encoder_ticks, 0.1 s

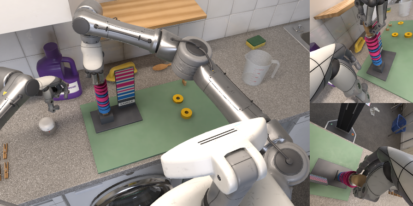R joints 102 15 -64 52 109 -102 -100, 693 82 303, 38 -5 -92, -87 31 -38, 34, tips 14 25 134, 26 75 135, 7 76 135, -11 43 71. L joints 71 72 -57 105 106 -58 7, 653 236 245, -18 -19 -97, -72 69 0, 23, tips 15 -23 122, 17 -78 124, 7 -48 80, -11 -44 71. Torso joints 797. Camera -78 221 1054, 57 -28 -77, -41 -91 3
3212,2216,1321,2643,3290,891,910,34,14,25,134,26,75,135,7,76,135,-11,43,71,2852,2868,1396,3237,3253,1390,2125,23,15,-23,122,17,-78,124,7,-48,80,-11,-44,71,797

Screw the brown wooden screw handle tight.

3209,2219,1316,2681,3259,840,622,34,14,24,134,26,75,135,7,75,135,-11,43,71,2852,2867,1395,3237,3253,1391,2125,23,15,-23,122,17,-78,124,7,-48,80,-11,-44,71,797
